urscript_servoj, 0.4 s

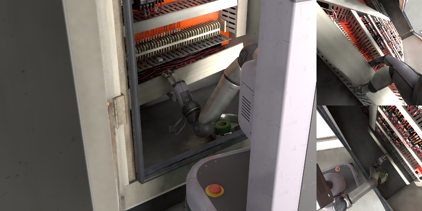R joints 82 -9 26 71 -23 106 -32, 579 89 295, 98 18 -5, 3 10 99, 68, tips 13 -2 105, 20 79 105, 5 79 105, -9 37 47. Torso joints 151. Camera -789 563 1066, 82 -26 -51, -33 -94 -4
servoj([1.4349, -0.1622, 0.4576, 1.2397, -0.3998, 1.8582, -0.5624])
rq_move(39)
set_thumb([0.013, -0.002, 0.105])
set_index([0.020, 0.079, 0.105])
set_middle([0.005, 0.079, 0.105])
set_ring([-0.009, 0.037, 0.047])
set_torso([0.151])

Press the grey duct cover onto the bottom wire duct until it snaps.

servoj([1.4164, -0.1707, 0.4569, 1.1777, -0.4004, 1.8293, -0.5463])
rq_move(85)
set_thumb([0.014, 0.027, 0.104])
set_index([0.019, 0.065, 0.106])
set_middle([0.005, 0.066, 0.104])
